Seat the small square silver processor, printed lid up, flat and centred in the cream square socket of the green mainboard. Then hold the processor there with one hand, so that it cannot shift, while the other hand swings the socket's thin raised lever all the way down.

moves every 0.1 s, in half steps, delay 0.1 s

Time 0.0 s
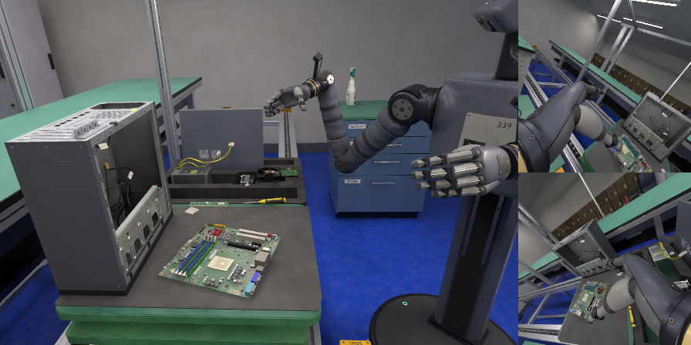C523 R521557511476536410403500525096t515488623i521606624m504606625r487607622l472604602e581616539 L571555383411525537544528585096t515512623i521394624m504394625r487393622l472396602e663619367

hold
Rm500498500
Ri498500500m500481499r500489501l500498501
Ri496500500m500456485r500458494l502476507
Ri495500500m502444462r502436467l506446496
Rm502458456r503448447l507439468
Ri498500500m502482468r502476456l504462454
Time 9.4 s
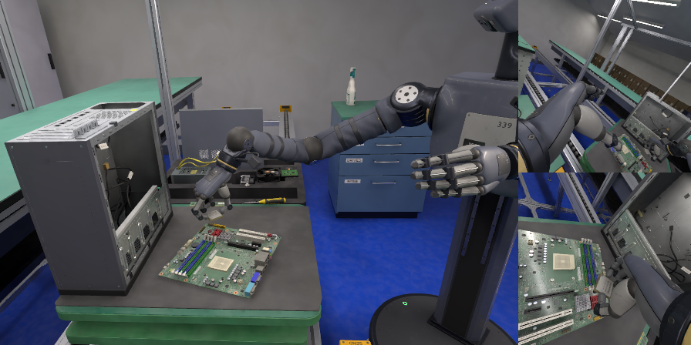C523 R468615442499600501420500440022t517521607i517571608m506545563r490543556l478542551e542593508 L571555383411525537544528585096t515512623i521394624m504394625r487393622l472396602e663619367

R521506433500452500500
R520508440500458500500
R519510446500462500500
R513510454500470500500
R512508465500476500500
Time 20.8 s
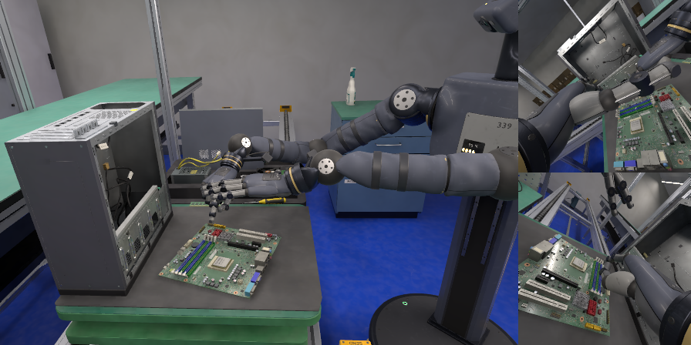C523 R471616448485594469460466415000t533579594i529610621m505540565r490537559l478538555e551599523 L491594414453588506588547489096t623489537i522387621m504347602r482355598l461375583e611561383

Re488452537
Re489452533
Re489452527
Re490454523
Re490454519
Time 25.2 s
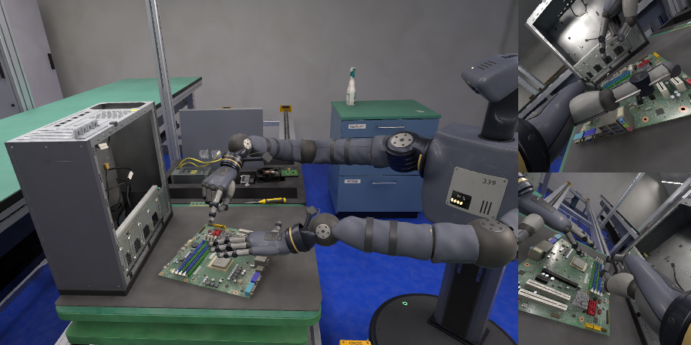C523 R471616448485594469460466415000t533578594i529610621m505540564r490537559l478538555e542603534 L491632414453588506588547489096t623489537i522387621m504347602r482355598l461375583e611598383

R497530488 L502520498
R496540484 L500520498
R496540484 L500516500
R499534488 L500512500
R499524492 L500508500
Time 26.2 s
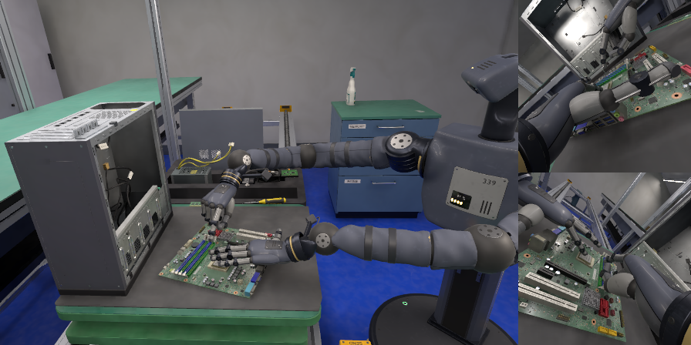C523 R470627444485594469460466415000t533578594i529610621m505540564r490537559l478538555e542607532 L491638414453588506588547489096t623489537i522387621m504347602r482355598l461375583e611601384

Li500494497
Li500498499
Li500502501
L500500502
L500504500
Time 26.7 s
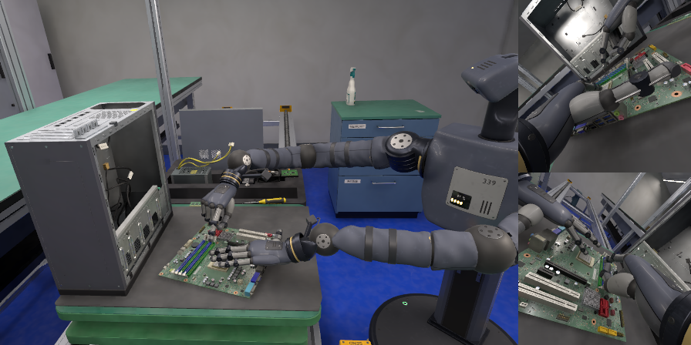C523 R470627444485594469460466415000t533578594i529610621m505540564r490537559l478538555e542607532 L491638413453588506588547489096t623489537i522384620m504347602r482355598l461375583e611602384

L502506500
L502506500
Li500501501
Li500503501
Li500505502
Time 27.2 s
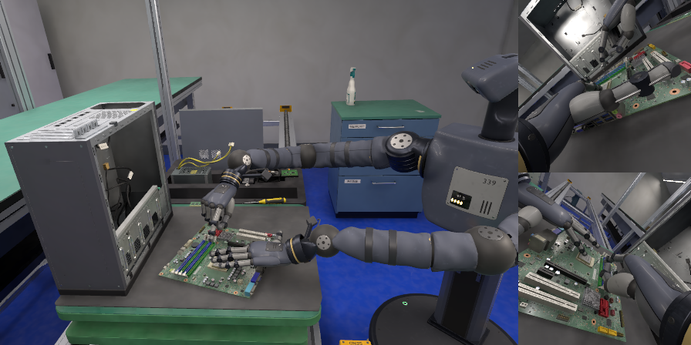C523 R470627444485594469460466415000t533578594i529610621m505540564r490537559l478538555e542607532 L491639413453588506587547489096t623489537i522384620m504347602r482355598l461375583e611602384

Li500505502
Li501500500
L502506498i501495498
Li501493496
L500506500i501493496
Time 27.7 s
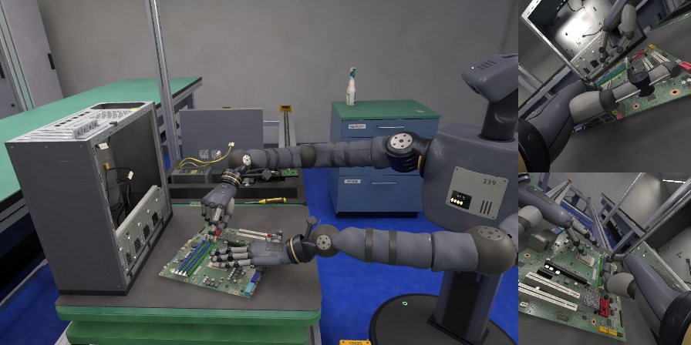C523 R470627444485594469460466415000t533578594i529610621m505540564r490537559l478538555e542607532 L491639413453588506587548489096t623489537i522384620m504347602r482355598l461375583e611602383

L500506500i500493496
R506500497
R512500495 Li499497498
R517498494 Li499505503
R518496496502500500500 Li499507504
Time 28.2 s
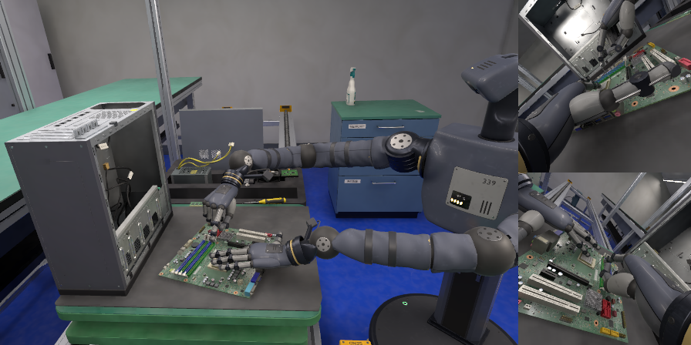C523 R471627443485594469460466415000t533578594i529610621m505540564r490537559l478538555e542607533 L491640413453588506588547489096t623489537i522377616m504347602r482355598l461375583e611603384

R519498494504500498500 Li500507504
R521498492504500498500 Li500511506
R523500492504500498500 Li500511505
R525504491506500497500
R525508491506500497500
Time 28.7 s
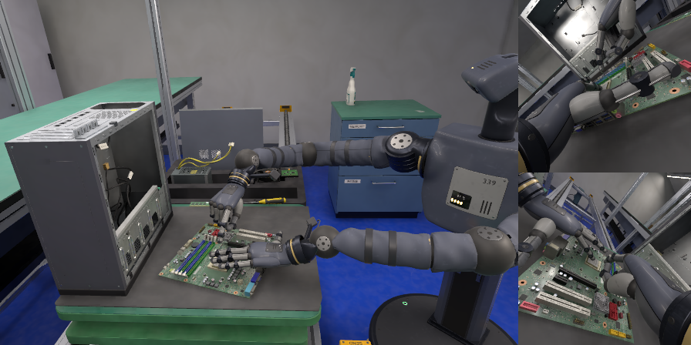C523 R477627442487595472459469414000t533578594i529610621m505540564r490537559l478538555e543606534 L491639413453588506587548489096t623489537i522383619m504347602r482355598l461375583e611603384

R523508492506500497500
R519512492506500497500
R519514492
R516516494504500498500
R514516497506500497500
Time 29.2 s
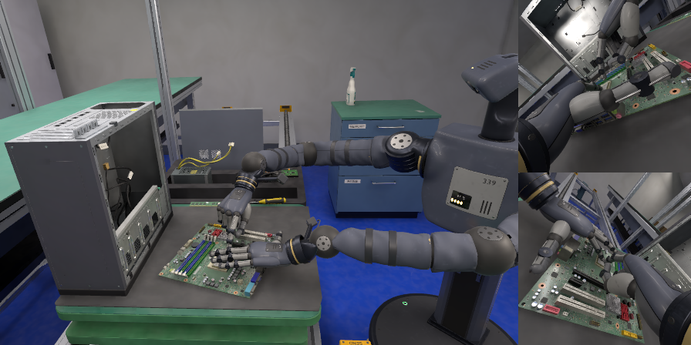C523 R483630439489597477458474413000t533578594i528610621m505540564r490537559l478538555e543606535 L491639413453588506587548489096t623489537i522384620m504347602r482355598l461375583e611603384

R510516495506498497500
R508516495504498498500
R506514497
R504512500502500500500
R502508500
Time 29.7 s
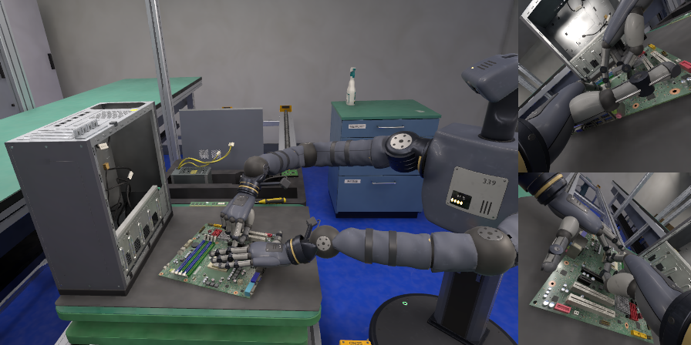C523 R485634439491597480458478412000t533578594i529610621m505540564r490537559l478538555e543606534 L491639413453588506587548489096t623489537i522384620m504347602r482355598l461375583e611603384

R502506500502500500500
hold
hold
R500496498
R500488498
R502478504
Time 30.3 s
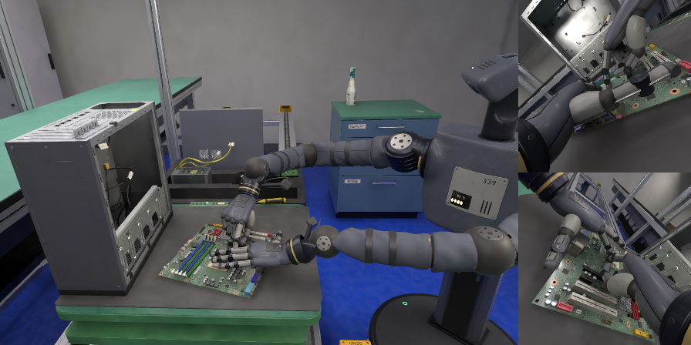C523 R485635439491598481458479412000t533578594i529611621m505540564r490537559l478538555e543606534 L491639413453588506587548489096t623489537i522384620m504347602r482355598l461375583e611603384

R503470514
R506466521
R508468523
R506480516
hold
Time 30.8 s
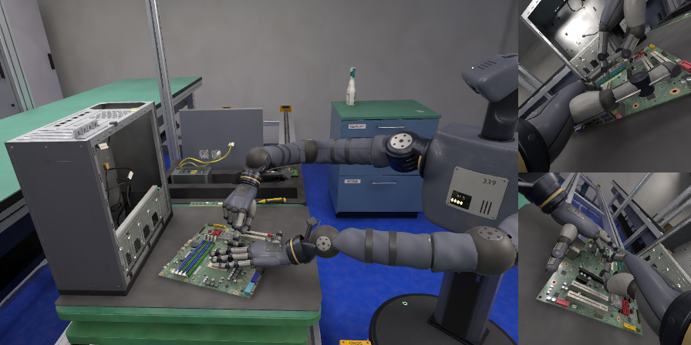C523 R487627443491598481458479412000t533578594i529610621m505540564r490537559l478538555e544604537 L491639413452588506587548489096t623489537i522385620m504347602r482355598l461375583e611603384

R500500500
hold
hold
R500492500 L502498500
R500480500 L504486500
R496460504 L508466497
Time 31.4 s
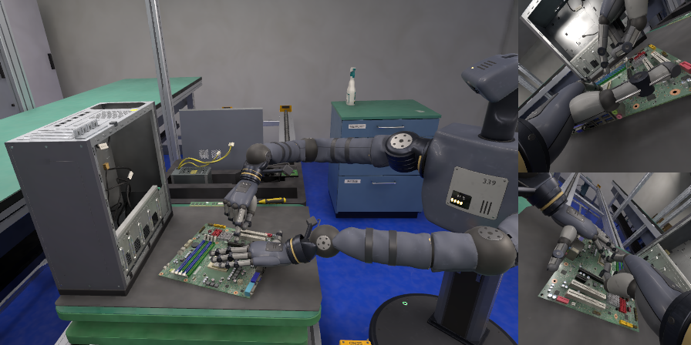C523 R487626444491598481458479412000t533578594i529610621m505540564r490537559l478538555e544603538 L491639413453588506587548489096t623489537i522385620m504347602r482355598l461375583e611602384

R493444511 L516448494
R483430526 L533434491
R472424543 L552430483e531460428
R469428547 L564428479e540454421
R470438543e497494492 L570432479500502498500e543460429
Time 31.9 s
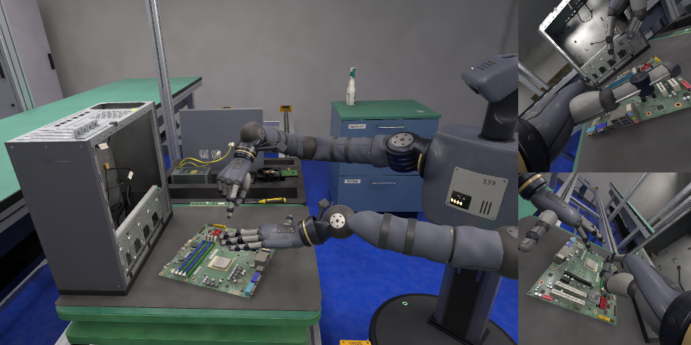C523 R483611449491598481458479412000t533578594i529610621m505540564r490537559l478538555e543600536 L498625411453588506587547489096t623489537i522392623m504347602r482355598l461375583e615595373

R477452535e493482491 L564440481e542466441
R483466526 L555448484
R490480515 L543460488
L531470491
L517484494
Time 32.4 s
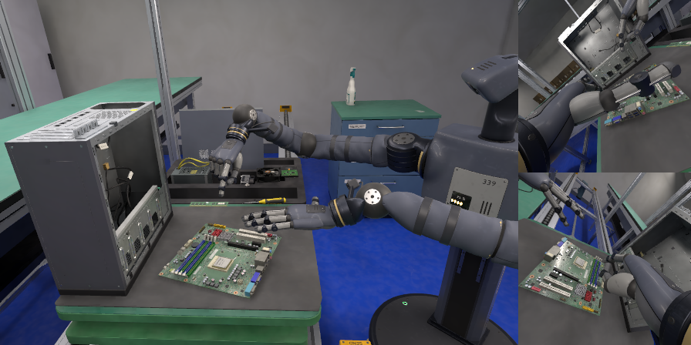C523 R478599458491598481458479412000t533578594i529610621m505540564r490537559l478538555e541597534 L514610406453588506588547488096t623489537i522392623m504347602r482355598l461375583e625587358

R500500500
hold
L500500500
hold
hold
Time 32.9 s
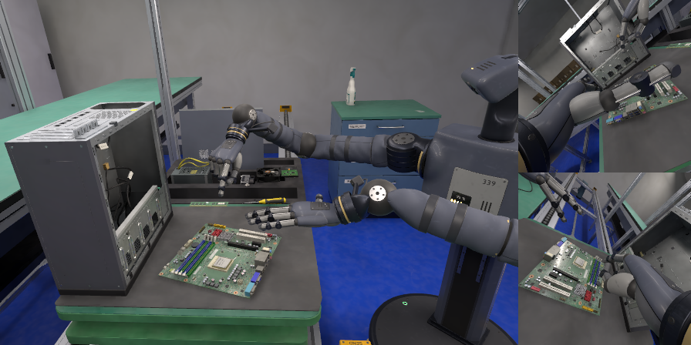C523 R478599458491598481458479412000t533578594i529610621m505540564r490537559l478538555e541597534 L515608406454588506588547488096t623489537i522392623m504347602r482355598l461375583e627586356

hold
hold
hold
hold
hold
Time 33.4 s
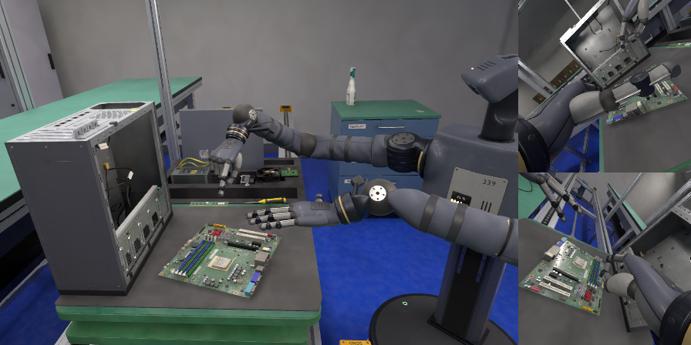C523 R478599458491598481458479412000t533578594i529610621m505540564r490537559l478538555e541597534 L516608406454588506588547488096t623489537i522392623m504347602r482355598l461375583e627586356

done
